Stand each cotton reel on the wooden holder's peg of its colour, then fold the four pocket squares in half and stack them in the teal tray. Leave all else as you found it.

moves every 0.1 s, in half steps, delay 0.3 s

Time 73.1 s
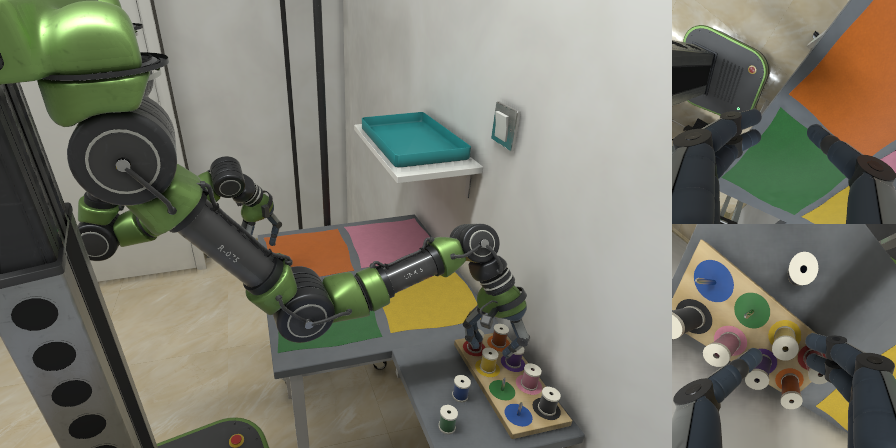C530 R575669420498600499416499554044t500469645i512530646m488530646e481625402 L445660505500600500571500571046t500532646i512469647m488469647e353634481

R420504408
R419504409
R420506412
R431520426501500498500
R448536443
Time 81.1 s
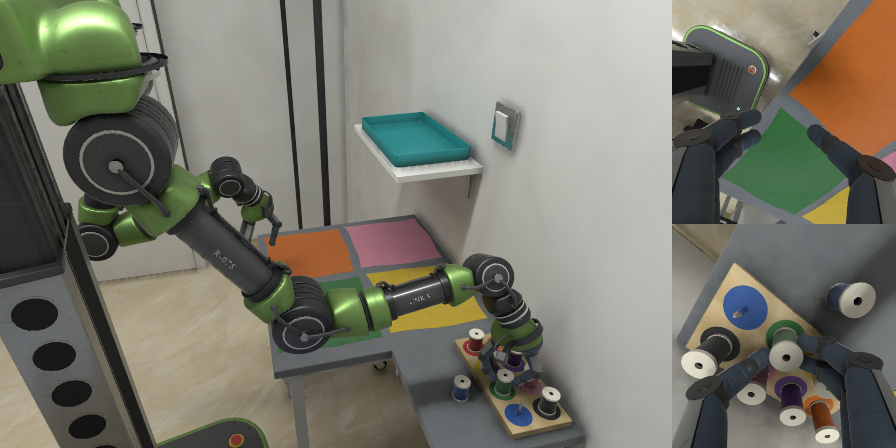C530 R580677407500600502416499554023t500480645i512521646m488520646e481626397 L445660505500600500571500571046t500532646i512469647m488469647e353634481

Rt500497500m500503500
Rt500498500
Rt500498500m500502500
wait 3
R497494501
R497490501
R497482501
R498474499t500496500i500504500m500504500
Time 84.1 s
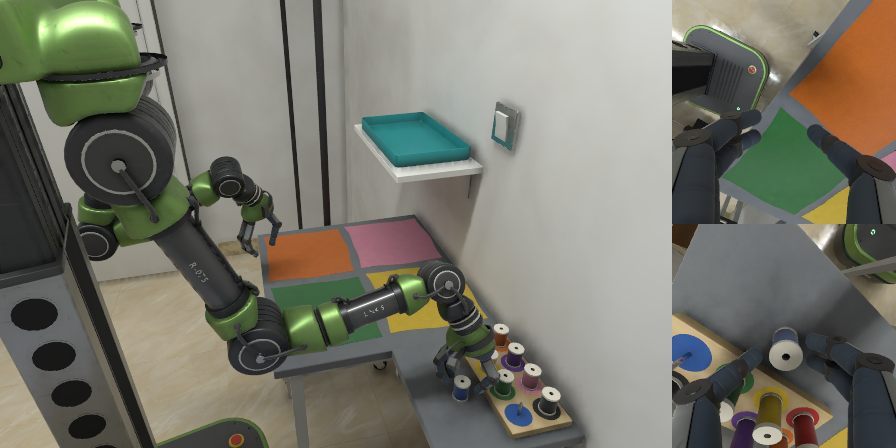C530 R559682408500600500416500554044t500469645i512530646m488530647e462635394 L445660505500600500571500571046t500532646i512469647m488469647e353634481

Rt500505500m500495500
Ri500495500m500495500
Rt500505500i500496500m500495500
Rt500504500i500496500m500495500
Rt500504500i500496500m500495500
Rt500504500i500496500m500495500
Rt500504500i500496500m500495500
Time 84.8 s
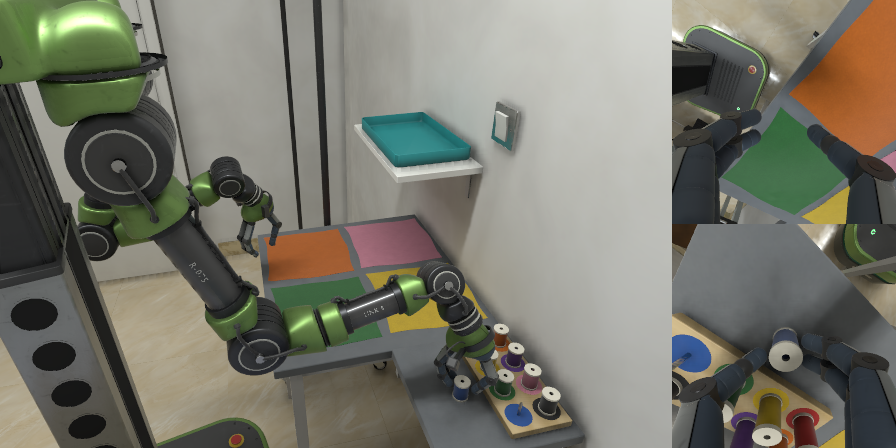C530 R559682408500600500416500554033t500474645i512525646m488525647e462635394 L445660505500600500571500571046t500532646i512469647m488469647e353634481

Rt500499500i500496500m500498500
Rt500502500i500499500
Rt500505498i500497499m500496498
Rt500510497i500496498m500494498
Ri500495498
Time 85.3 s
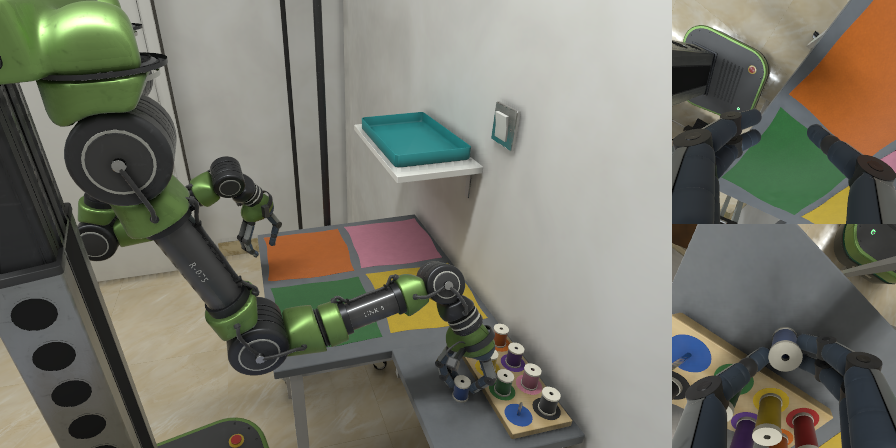C530 R559682408500600500416500554025t500478646i512521647m488520647e462635394 L445660505500600500571500571046t500532646i512469647m488469647e353634481

Ri500494498m500494498
Rm500493498
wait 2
R498492499
R498482499
R498464499
R500446500
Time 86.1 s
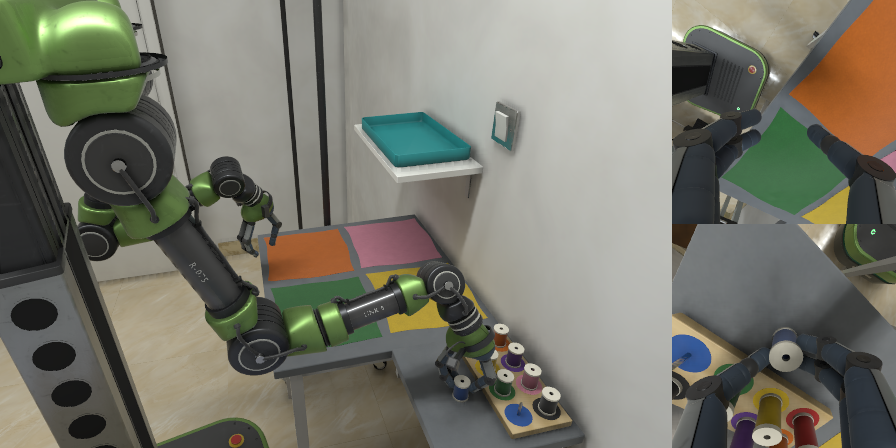C530 R559682408500600500416500554023t500480645i512521646m488519646e462635394 L445660505500600500571500571046t500532646i512469647m488469647e353634481

R500426500
R501416498
R513414490
R530424480
R557446463
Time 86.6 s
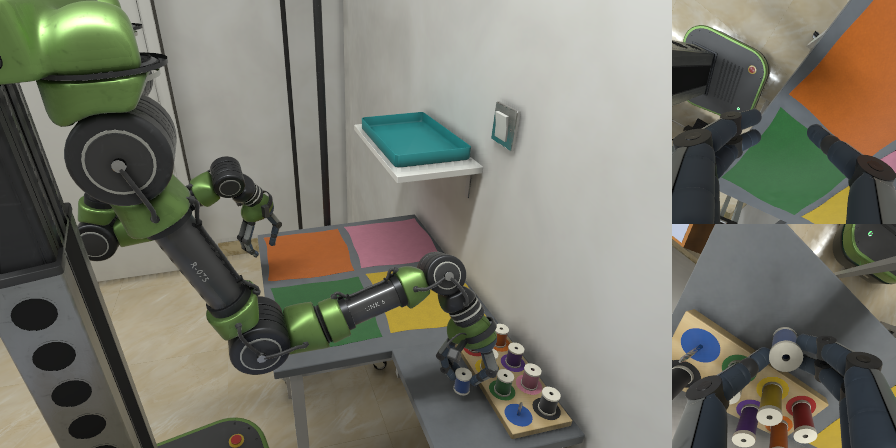C530 R559677408500600500416500554023t500480645i512521646m488519646e463635394 L445660505500600500571500571046t500532646i512469647m488469647e353634481

R581472447
R596490436
R599498435
R584506444
R564512455
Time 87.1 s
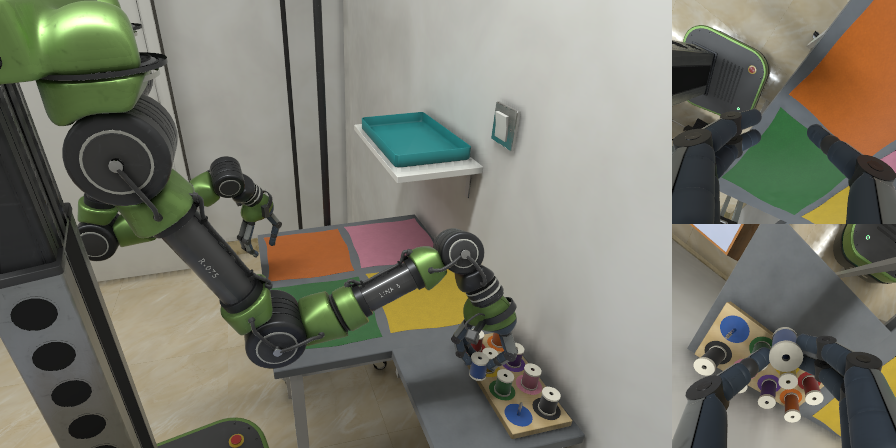C530 R567662404500600500416500554023t500480645i512521646m488519646e471631395 L445660505500600500571500571046t500532646i512469647m488469647e353634481

R538516472
R519516486
hold
R500504500
hold
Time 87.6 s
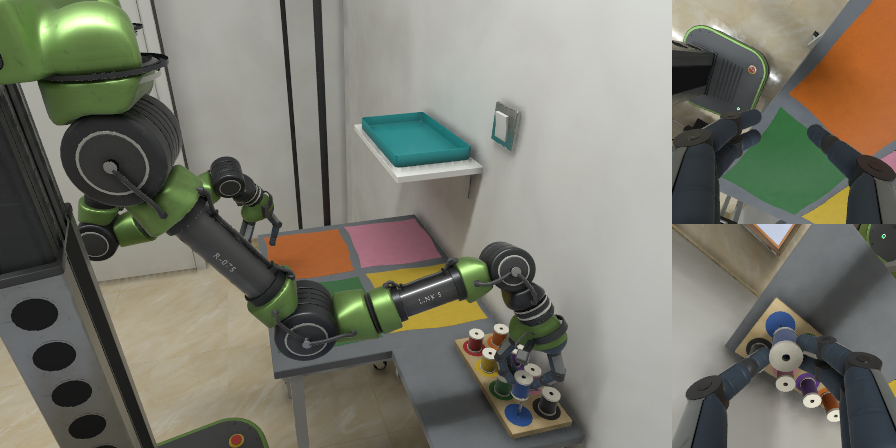C530 R583664393499600501416499554023t500480645i512521646m488519646e484625392 L445660505500600500571500571046t500532646i512469647m488469647e353634481

R497500501498500499500
hold
hold
hold
R496500500502500501500
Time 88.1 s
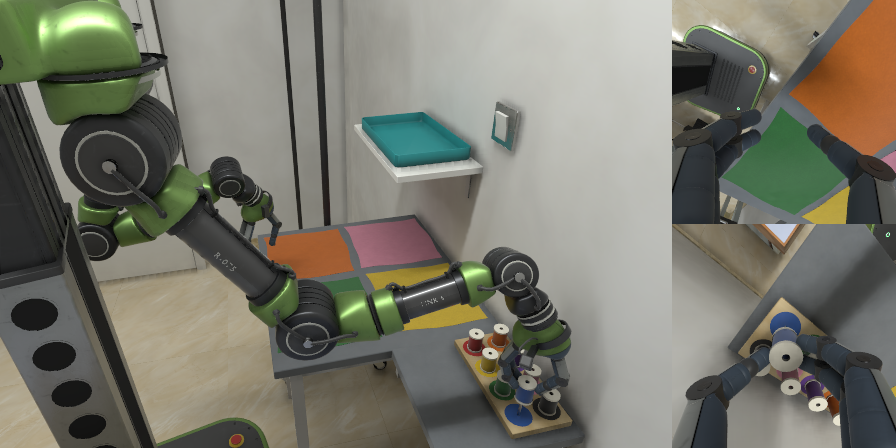C530 R583666393500600500416500554023t500480645i512521646m488519646e484624392 L445660505500600500571500571046t500532646i512469647m488469647e353634481

R496504500
R496510498504500500500
R496516498
R498520499
R497520501
R497522501
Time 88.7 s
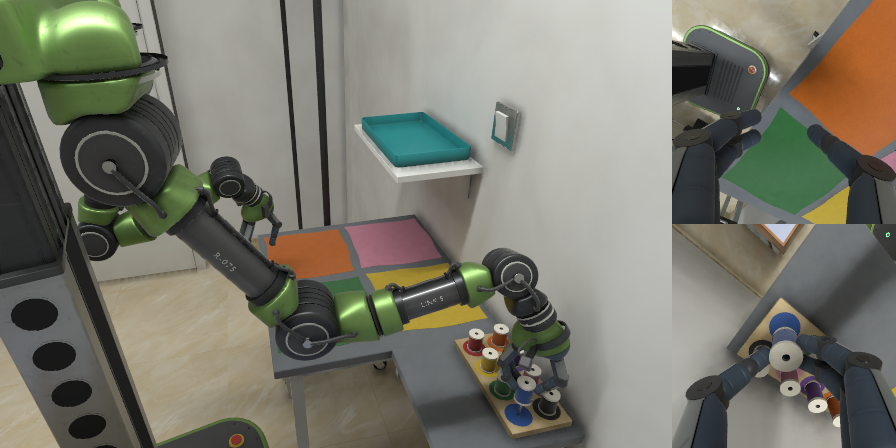C530 R583666393500600501416499554023t500480645i512521646m488519646e484625392 L445660505500600500571500571046t500532646i512469647m488469647e353634481

R497524501
R498526499
R498528499
R498528499
R498526499
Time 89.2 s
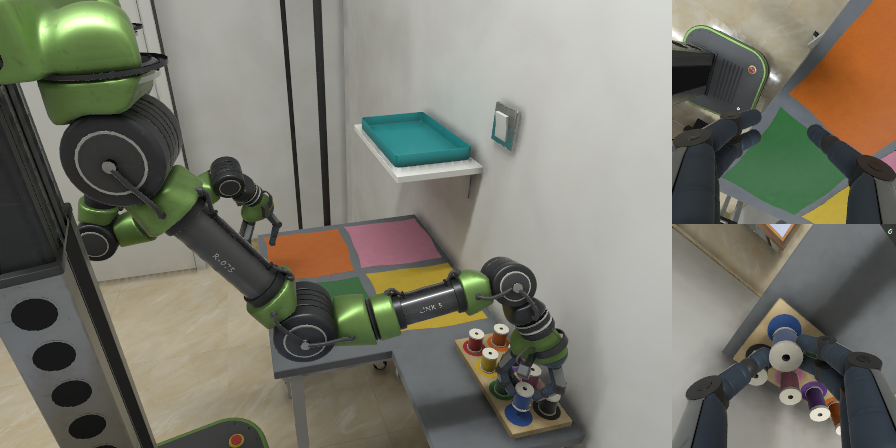C530 R583670393500600502416499554023t500480645i512521646m488519646e483625392 L445660505500600500571500571046t500532646i512469647m488469647e353634481

R497520501
R497514501
hold
hold
hold
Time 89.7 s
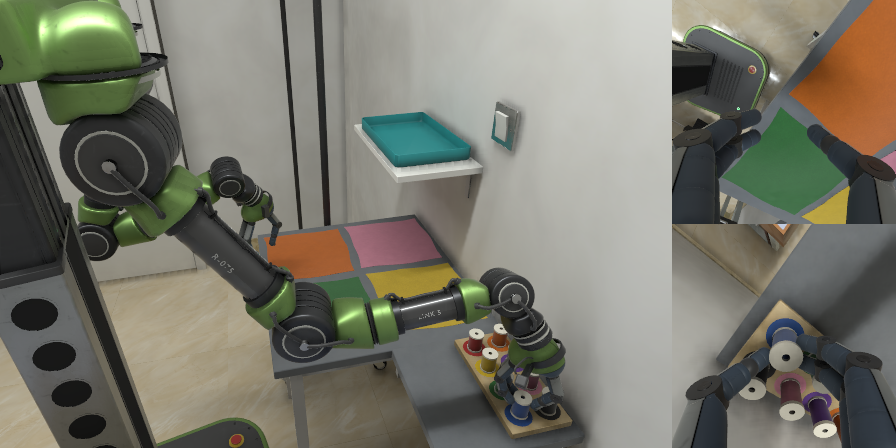C530 R583676393500600502416499554023t500480645i512521646m488519646e483625392 L445660505500600500571500571046t500532646i512469647m488469647e353634481

hold
Rt500504499i500497499m500497499
Rt500499500i500499500m500499500
Rt500498500i500502500m500502500
Rt500497500i500503500m500503500
Rt500497500i500504500m500504500
Rt500497500i500504500m500504500
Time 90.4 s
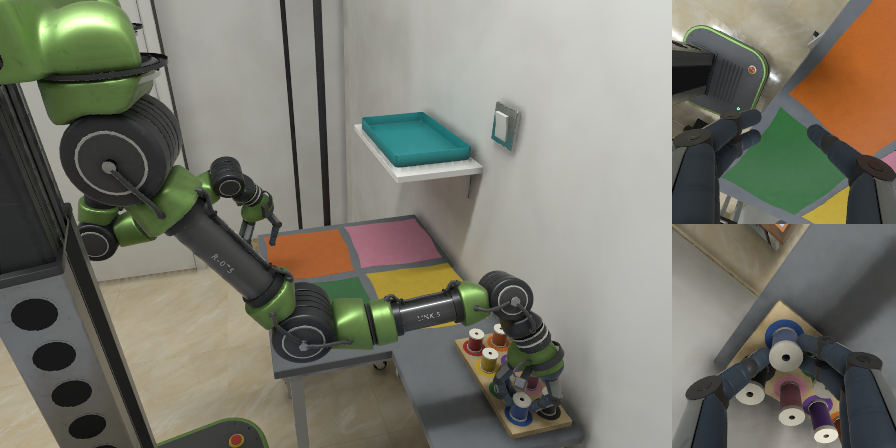C530 R583678393500600502416499554024t500479645i512521646m488520647e482626392 L445660505500600500571500571046t500532646i512469647m488469647e353634481

Rt500497500i500502500m500504500
Ri500501500
hold
R498498499t500499500
hold
hold
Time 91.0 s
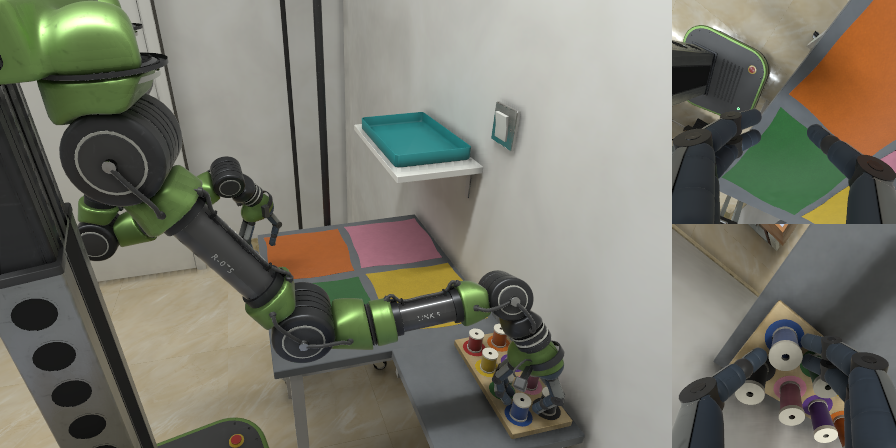C530 R583677393500600502416499554035t500473645i512525646m488526647e482625392 L445660505500600500571500571046t500532646i512469647m488469647e353634481

R498494499 Lt500498500i500502500m500502500
R498488499t500498500i500503500m500502500 Lt500493499i500506499m500506499
R498478499 Lt500497500i500502500m500502500
R497468501i500502500 Lt500492498i500506499m500506499
R497452503 L499500502t500501500i500499500m500499500
R491438507500498500500 L500500504
R468440524500492500500 L505500509
R443452543500484500500 L507502514500502500500
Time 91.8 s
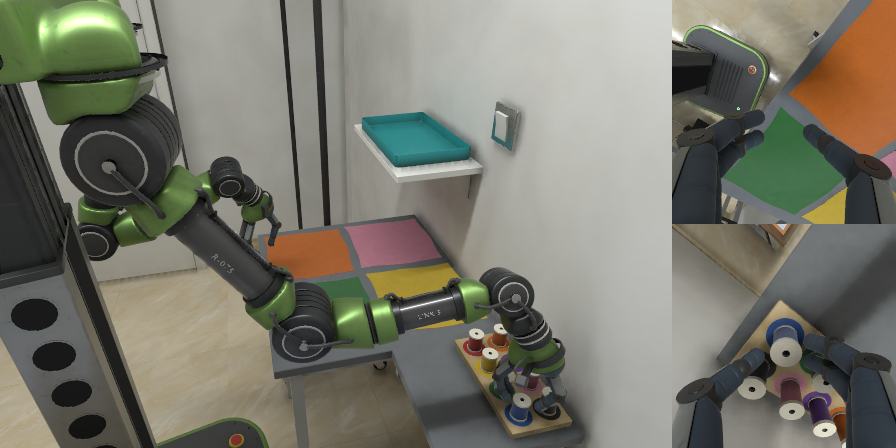C530 R583675393500600502416499554039t500471645i512528646m488527647e483625392 L445660505500600500571500571038t500528645i512473646m488473646e353634481

R418472561500478500500 L509502515
R404482573500474500500 L507502514500504500500
R395492579500472500500 L507500514
R392494581499472502500 L507500514
R392496581499472502500 L507500514501504498500
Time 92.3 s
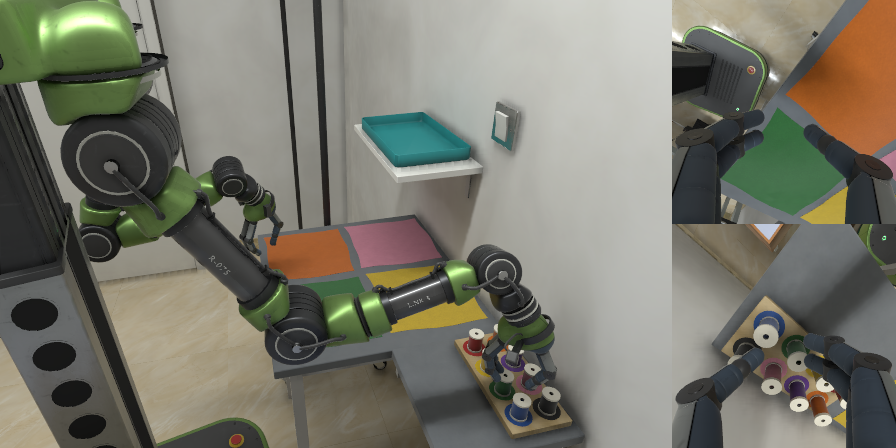C530 R577666398500600502413499549040t500471645i512528646m488528647e478628393 L447660507500600500571500570040t500529645i512472646m488472646e354635480

R395496579499472502500 L509502515
R394498581500472500500 L509502515500504500500
R394498581500470500500 L511502515
R394496581500470500500 L510502517500504500500
R394496581500472500500 L510502517
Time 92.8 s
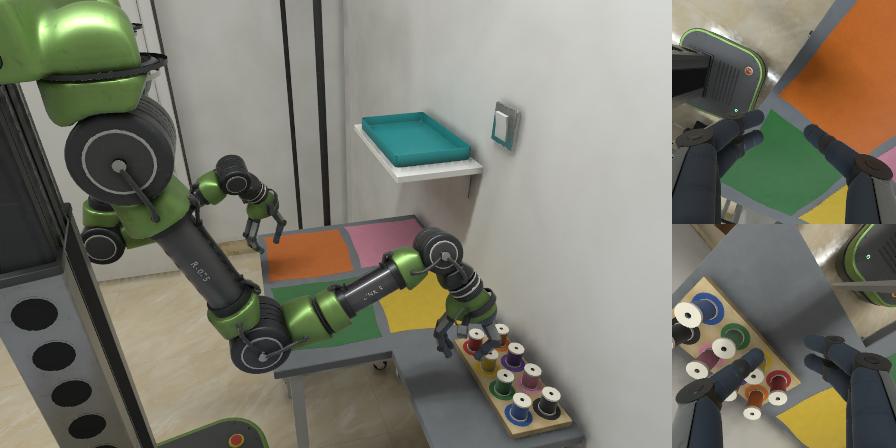C530 R557664414500600501405500532040t500471645i512528646m488528647e461635395 L448660510500600500573500569040t500529645i512472646m488472646e357635479

R393496579500472500500 L510502517
R393496579500472500500 L510502517500502500500
R393496579501472503500 L511502515500504500500
R394496581501472503500 L511502515
R394498581501472503500 L511502515
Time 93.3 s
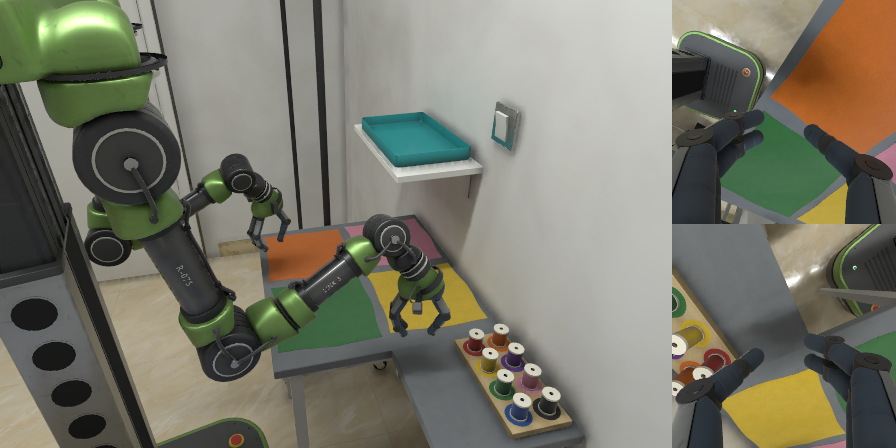C530 R536664430501600500401500513040t500471645i512528646m488528647e447639394 L451661513500600500574500567040t500529645i512472646m488472646e360636478

R394498581500470500500 L511500515501504498500
R395498579500470500500 L511500515
R393496579500470500500 L509502515
R393496579502472501500 L508502516500502500500
R393496579502472501500 L510502517500504500500
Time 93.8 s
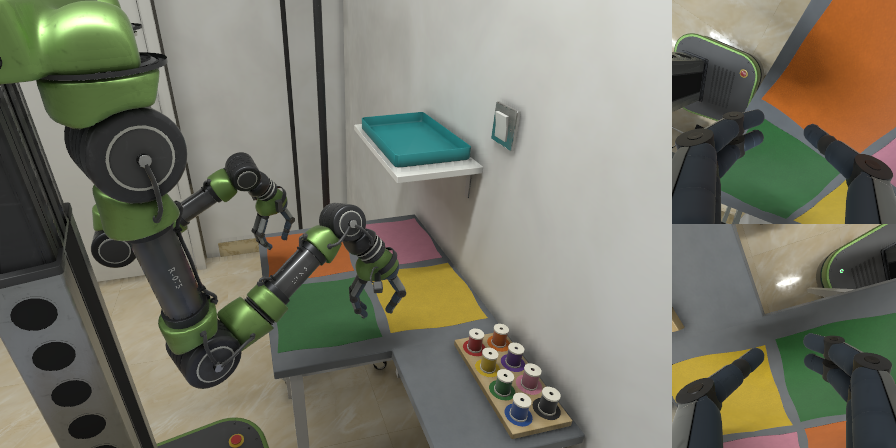C530 R516664446500600500400500493040t500471645i512528646m488528647e438640391 L453662516500600500576500566040t500529645i512472646m488472646e364637478

R395496579502472501500 L510502517
R397498580499472502500 L511502515500504500500
R402498574499474502500 L509502515
R411498567499476502500 L508500512
R431496551502482501500 L507500509500502500500
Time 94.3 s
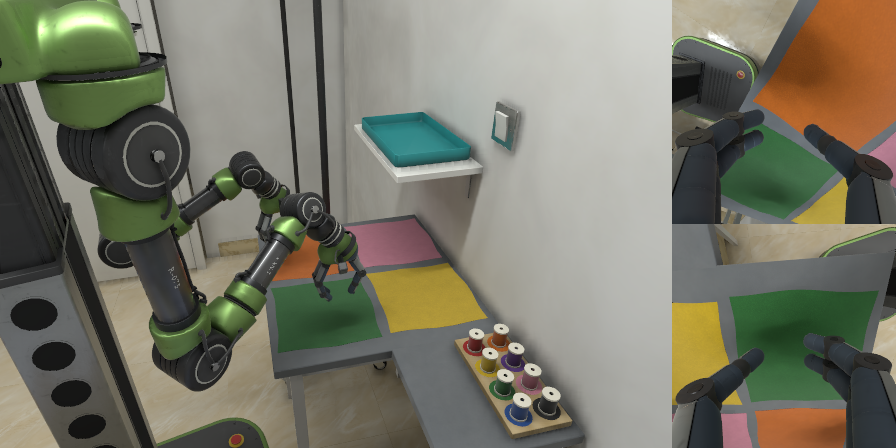C530 R495663461501600500403501474040t500471645i512528646m488528647e435640390 L455662520500600500577500564040t500529645i512472646m488472646e367638478

R451496534502486501500
R473498519 L501500503
L500498500
hold
hold
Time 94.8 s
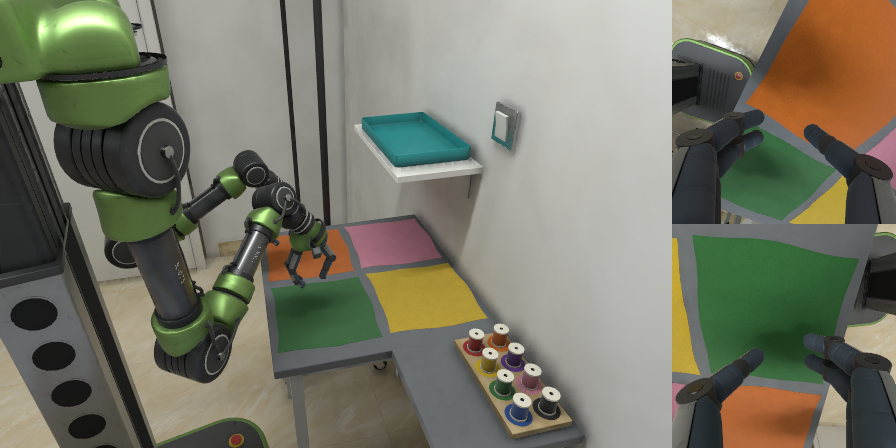C530 R479663474501600500408500460040t500471645i512528646m488528647e435640392 L457663522500600500578500563040t500529645i512472646m488472646e370639479

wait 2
L498500499
hold
Re498490495 Le493488497
Re497482492 Le491480496
Re496476490 L499500497e489472495
R497502497e496472490 Le487470495
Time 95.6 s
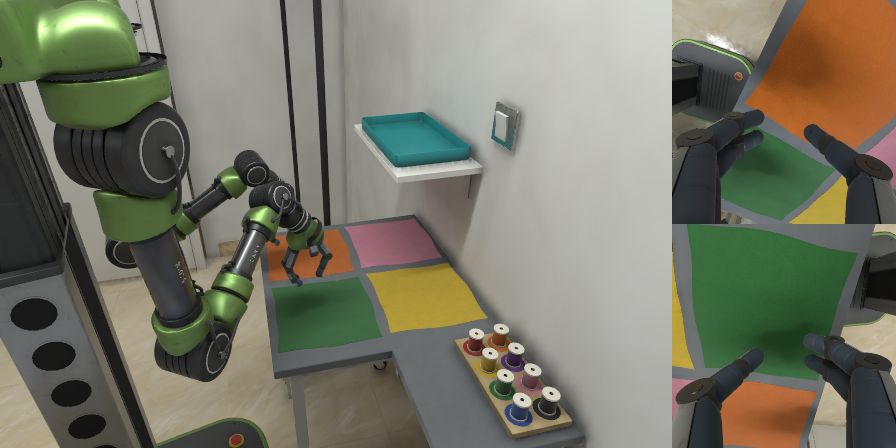C530 R478663475500600500409500458040t500471645i512528646m488528647e435640393 L457663523500600500578500562040t500529645i512472646m488472646e370639479

Re497470488 Le487466495
Re497464488 Le487460495
Re497460488 Le485456494
Re497454488 Le485450494
Re497452488 Le485448494
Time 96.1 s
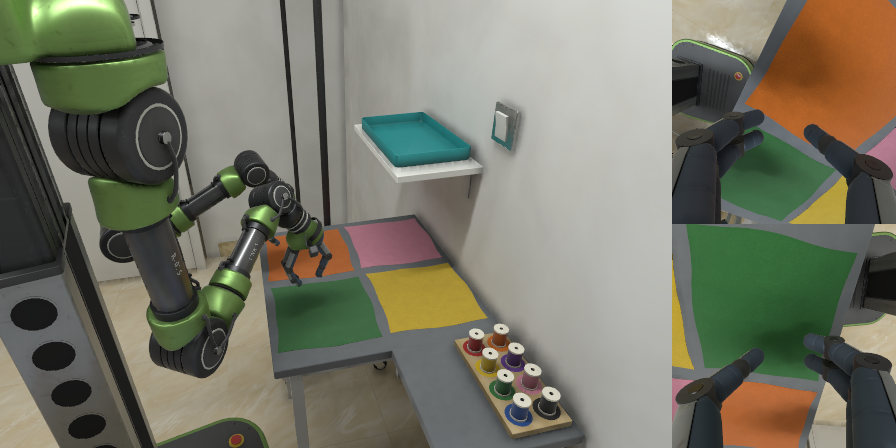C530 R478663475500600500409500458040t500471645i512528646m488528647e434636391 L457663522500600500578500562040t500529645i512472646m488472646e369634478

Re497448488 Le485444494
Re497446488 Le487442495
Re496444490 L498500499e489440495
Re498442490 Le491440496
Re497442492 Le491440496
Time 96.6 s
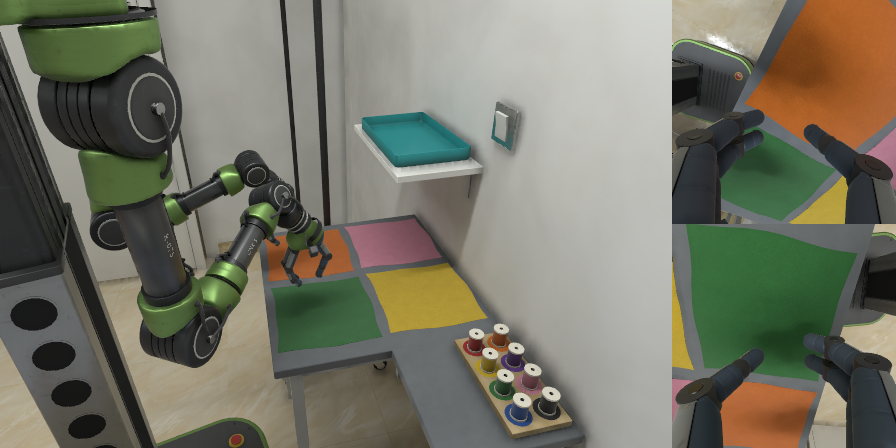C530 R478663475500600500409500458040t500471645i512528646m488528647e433627389 L457663522500600500578500562040t500529645i512472646m488472646e366625477

Re498442495 Le493440497
Re498442495 Le494440498
Re499442497 Le496440498
Re499442497 Le498440499
Re500442500 Le498442499
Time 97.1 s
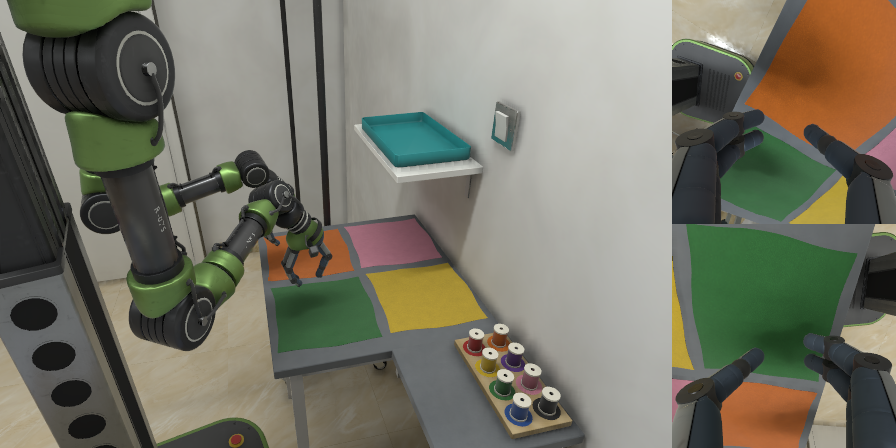C530 R478663475500600500409500458040t500471645i512528646m488528647e433616387 L457663523500600500578500563040t500529645i512472646m488472646e365613477

Re500442500 Le500442500
Re501442503 Le502442501
Re501442503 Le504442502
Re502442505 Le506442502
Re501442507 Le506444502
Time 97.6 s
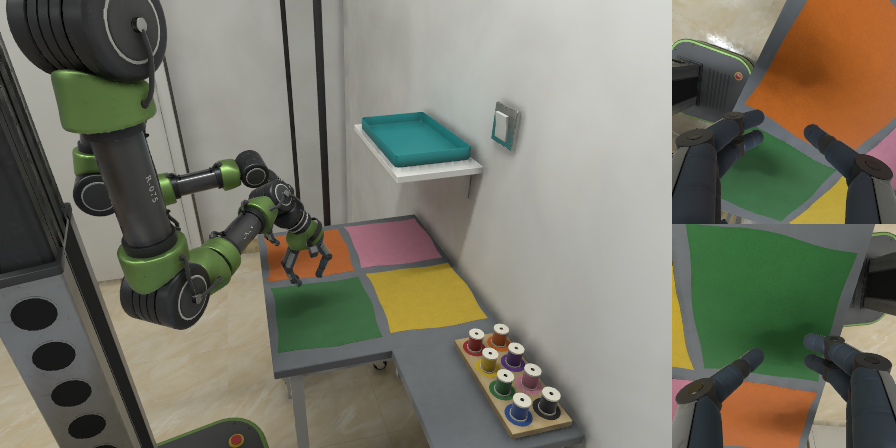C530 R478663475500600500409500458040t500471645i512528646m488528647e432605386 L457663522500600499578501563040t500529645i512472646m488472646e365602477

Re503442508 L499496497e507444503
Re503448508 Le507450503
R500496500e503454508 Le507456503
Re503464508 Le506466502
Re502470505 Le506472502
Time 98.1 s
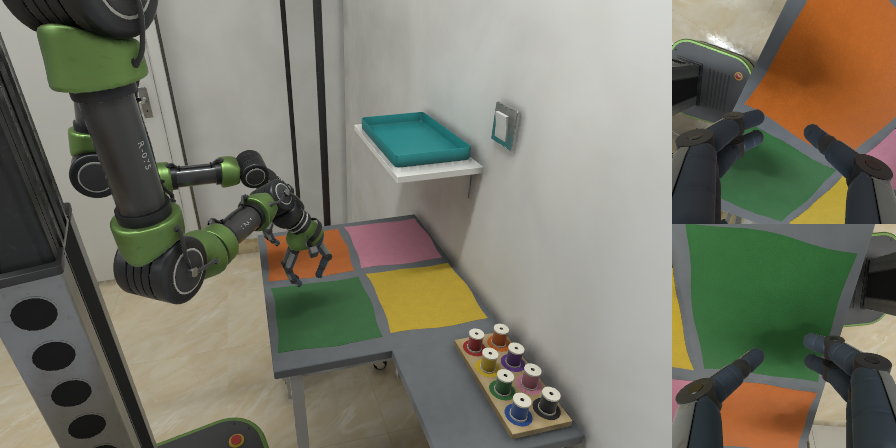C530 R478663475500600500409500458040t500471645i512528646m488528647e433593387 L457663522500600499578501563040t500529645i512472646m488472646e366591477

Re502476505 Le504476502
hold
hold
Re500492500 Le500492500
hold
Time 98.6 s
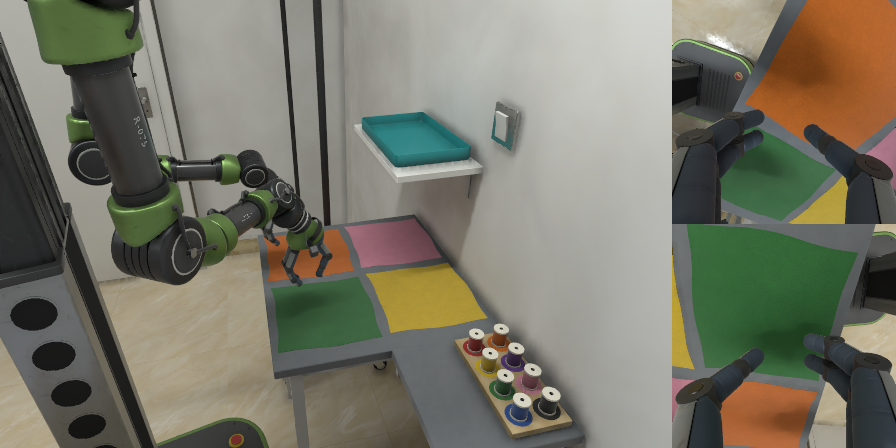C530 R478663475500600500409500458040t500471645i512528646m488528647e433586389 L457663522500600500578500562040t500529645i512472646m488472646e367584478

hold
hold
hold
B500502499
B502509496
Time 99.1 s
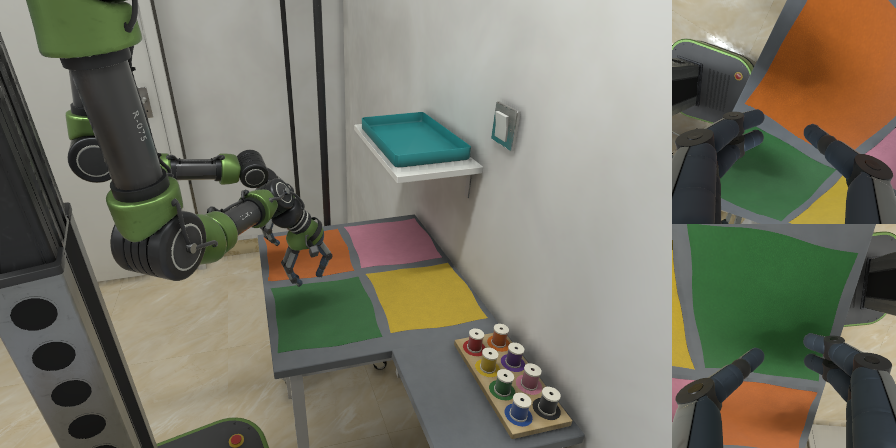C530 R478663475500600500409500458040t500471645i512528646m488528647e433584389 L457663522500600500578500562040t500529645i512472646m488472646e368582478

B504520490
B506532484
B508543479
B510552476
B511558472
B512561470
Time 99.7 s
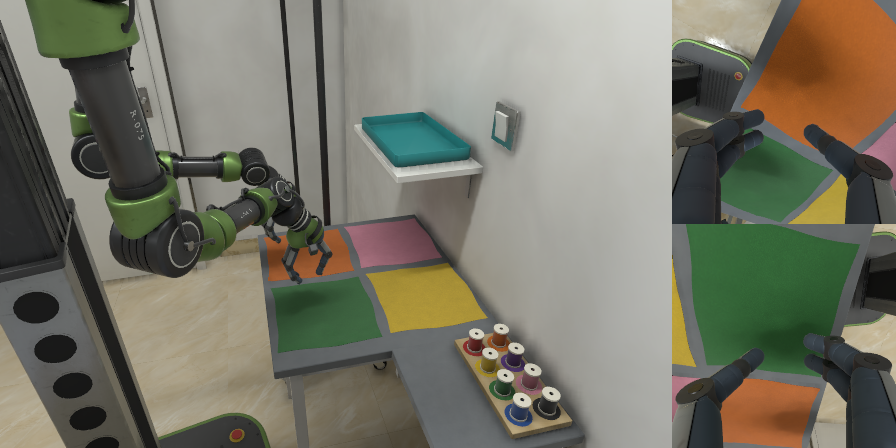C530 R478663478500600501408500461040t500471645i512528646m488528647e431584395 L458662526500600500580500560040t500529645i512472646m488472646e367582485

B513562469
B513561470
B511557472
B510550475
B508542480
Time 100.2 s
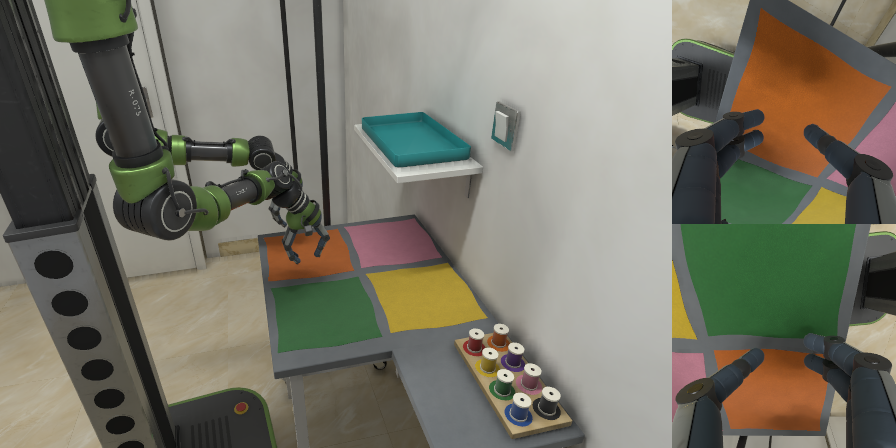C530 R475663500500600500405500470040t500471645i512528646m488528647e421584420 L461663550500600500585500552040t500529645i512472646m488472646e367582517

B506532485
B503520490
hold
L499496493
hold
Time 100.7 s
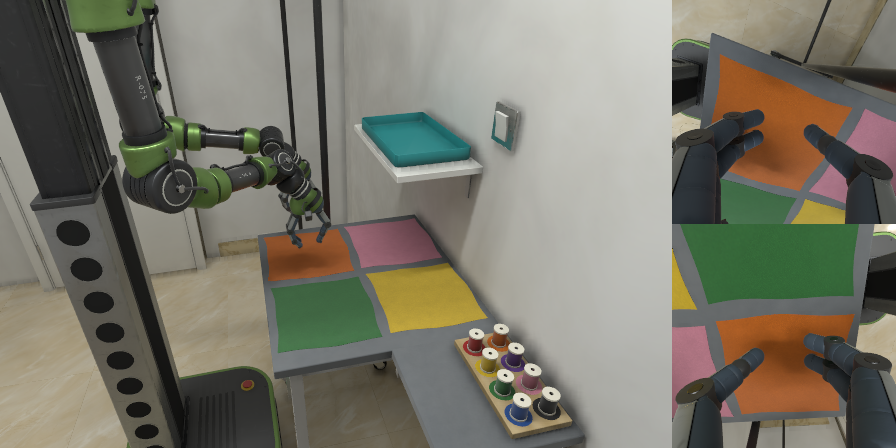C530 R476663517500600500403500477040t500471645i512528646m488528647e415584442 L465663567500600499589500546040t500529645i512472646m488472646e369582542

hold
hold
hold
hold
hold
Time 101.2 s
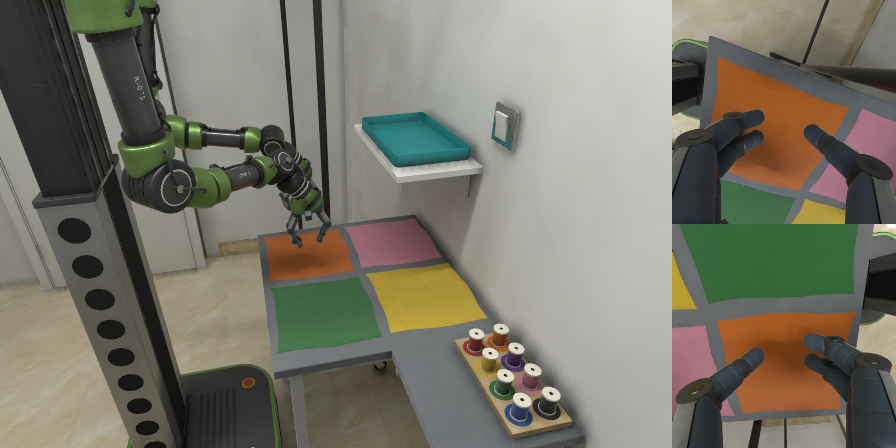C530 R476663517500600500402500479040t500471645i512528646m488528647e414584443 L466662568500600500590500545040t500529645i512472646m488472646e369582544

R497498497
hold
hold
hold
hold
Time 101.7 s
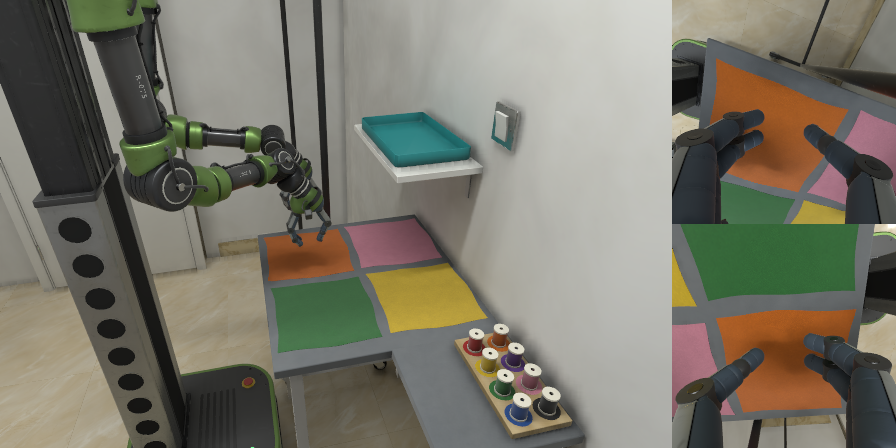C530 R476663519500600500402500479040t500471645i512528646m488528647e415584444 L466663569500600500590500545040t500529645i512472646m488472646e369582544

hold
R498506499 L498506499
R498514499 L498514499
R498530499 L498530499500502500500
R498548499 L497546501500504500500
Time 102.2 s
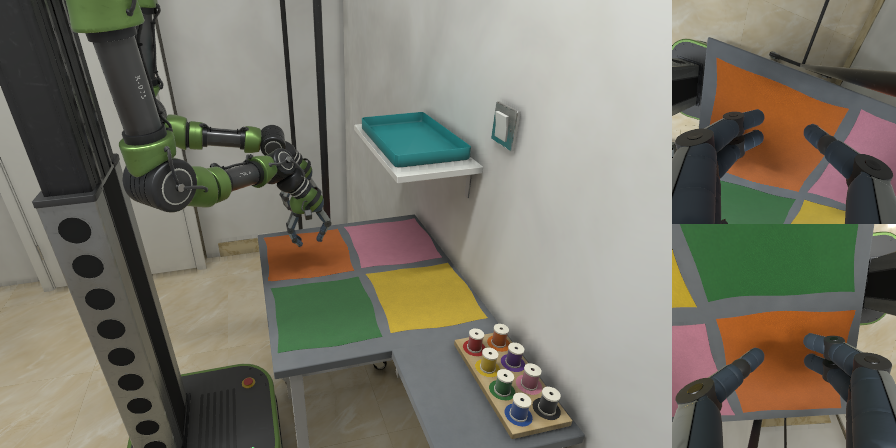C530 R476663518500600500402500479040t500471645i512528646m488528647e414584444 L466663569500600500590500545040t500529645i512472646m488472646e369582544

R497564501 L499564502500506500500
R499576502 L499576502501506498500
R499582502 L499582502501506498500
R497582501 L497582503501506498500
R498568499 L499568502
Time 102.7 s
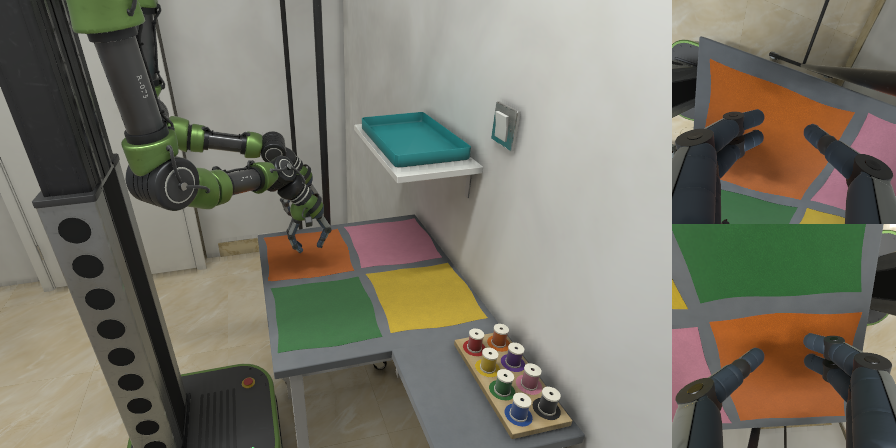C530 R476669518500600500402500479040t500471645i512528646m488528647e416584446 L466669569499600500590501543040t500529645i512472646m488472646e371582545

R496552498 L497552501500504500500
R498536499 L498536499
R498526499 L496528498
R498520499 L498522499
R499516497 L501516498
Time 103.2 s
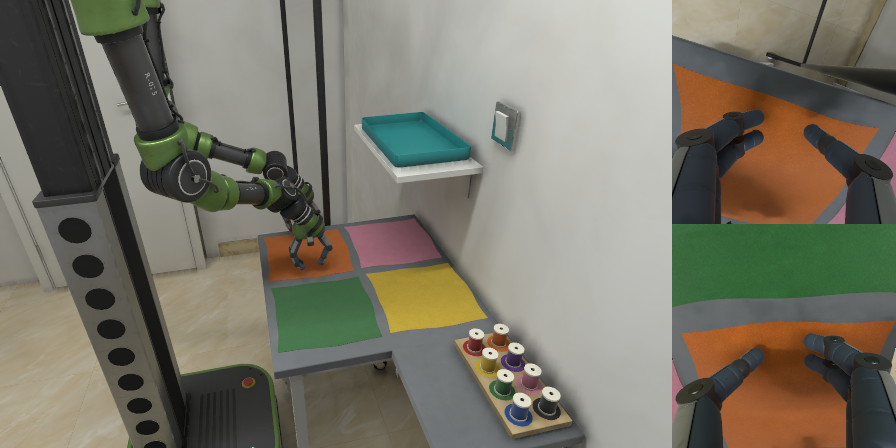C530 R476684519500600500402500479040t500471645i512528646m488528647e420583452 L466684570500600500592500540040t500529645i512472646m488472646e378583546

R498512499 L501512498
R498508499 L499508497
hold
R498504499
Lt500500501i500500501m500500501
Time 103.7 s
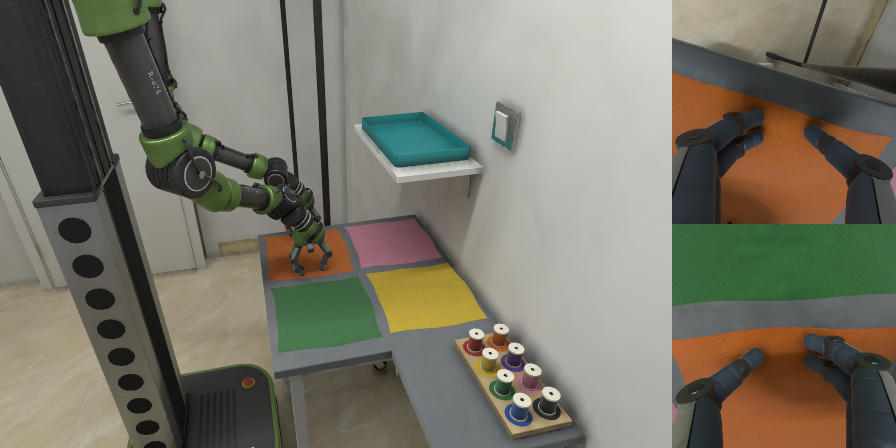C530 R476688519500600500402500479040t500471645i512528646m488528647e421583455 L466688570500600500592500539040t500529645i512472646m488472646e380584546

hold
Ri500501501m500501501 Lt500496499i500502500m500502500
Lt500495499i500504500m500504500
Lm500504499
Rt500505499i500497499m500497499 Lt500493498i500506499m500506499
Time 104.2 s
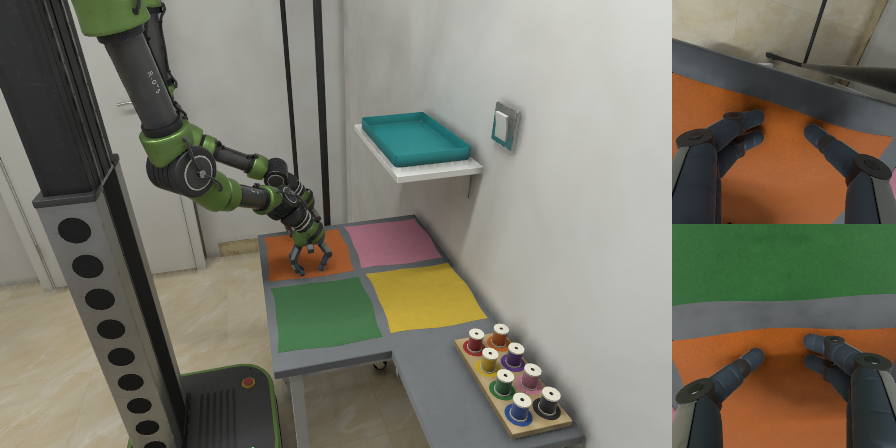C530 R476689519500600500402500478039t500471645i512527646m488527646e422582455 L466688570500600500592500539040t500529646i512472646m488472647e381584547

Rt500509498i500493499m500493499 Li500506499m500506499
Rt500512497i500491498m500491498 Lt500497500i500505500m500503500
Lt500500501i500504500
Rt500506499i500492499m500492499
Rt500493503i500502502m500503502 Li500505500m500501500
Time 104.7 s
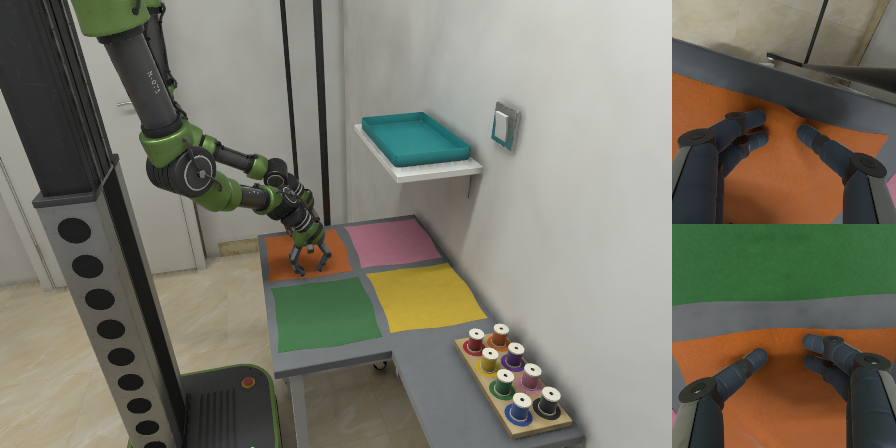C530 R475689519499600500402499478032t500477644i512526646m488526646e422582455 L466689570499600500592501539028t500521643i512474646m488478645e381584546

Rt500495503m500503502 Lt500499500i500506500m500502500
Rt500494502i500503502m500503502 Lt500495499i500509499m500505499
Rt500499501i500500501m500500501 Lt500491497i500512497m500507498
Rt500502500i500499500m500498500 Lt500486495i500517496m500511497
Rt500507498i500495499m500495499
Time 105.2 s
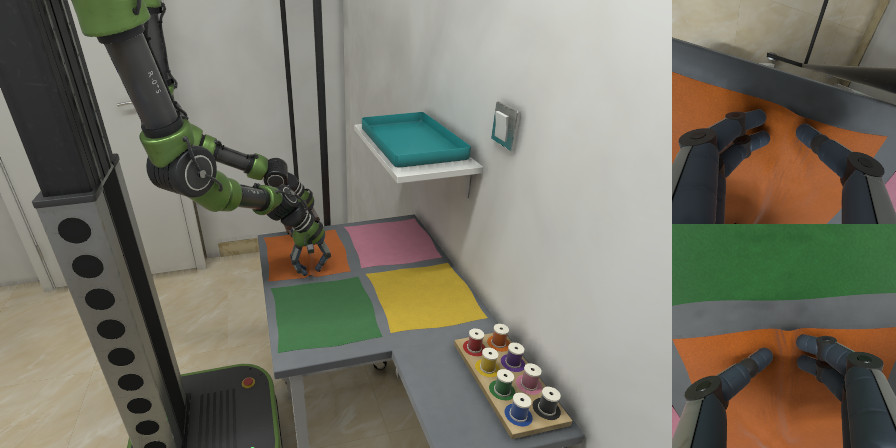C530 R476689519500600500402500478024t500480645i512521646m488520646e422582456 L466689570499600500592501539027t500521644i512474646m488479646e381584546

Rt500509497i500493498m500493498 Lt500509504i500496503m500495503
Rt500497501i500500501m500501501 Li500492503
Rt500497502m500501501 Lt500510505i500494503m500494503
Rt500501500i500498500m500498500 Li500496502m500496502
Rt500500501i500501500m500500501 Li500497502m500497501
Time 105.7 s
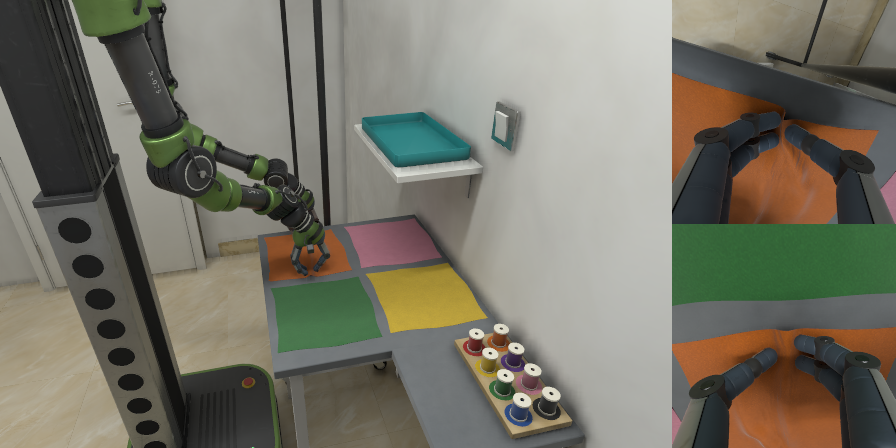C530 R476689519500600500402500479015t500486643i512518645m488518645e422583455 L466689570500600500592500539010t500513643i512487645m488487645e381584547

Rt500504499i500497500m500497500 Li500498501m500498501
Rt500508497i500493498m500493498 Lt500496499i500502500m500502500
Rt500514494i500488496m500488496 Lt500493497i500505498m500506498
Ri500489497 Lt500491497i500506498m500507498
Rt500505499i500494499m500494499 Lt500495498m500505499
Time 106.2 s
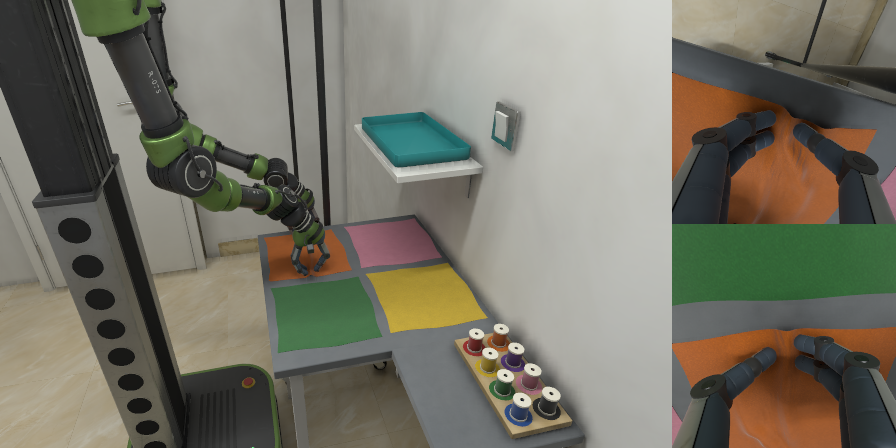C530 R476689519500600500402500478017t500484645i512518646m488518646e422582455 L466688570500600500592500539018t500518645i512484646m488483646e381584546

Rt500500501i500499501m500499501 Lt500499500i500502500m500502500
Lt500499500i500501500m500502500
Rt500500501 Lt500498500i500502500m500503499
Rt500502500i500498500m500498500 Lt500495499i500504499m500505499
Rt500508497i500493498m500492498 Lt500490495i500509497m500510496
Rt500513494i500489496m500489496 Lt500486493i500512495m500512495
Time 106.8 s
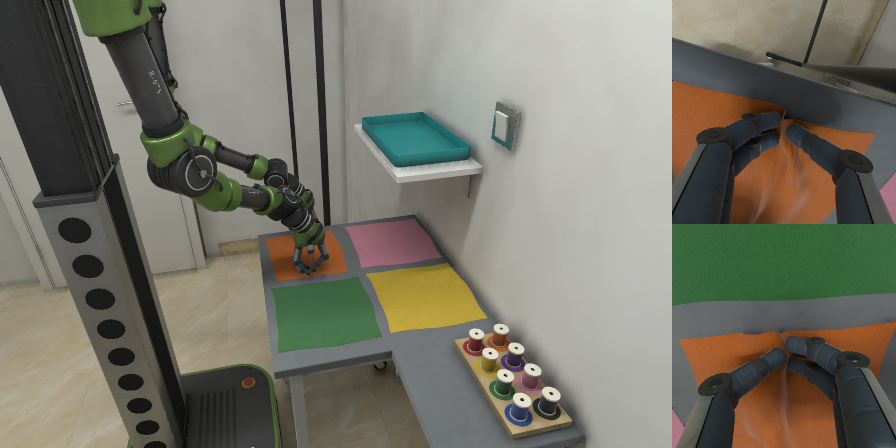C530 R476689519500600500402500479000t500493642i512510644m488510644e422582455 L466689570500600500592500539005t500511643i512489645m488489645e381584546

Rt500513493i500488495m500488495 Li500511496m500511496
Rt500514493 L498500499
hold
Lt500488495i500510496
Lt500488494
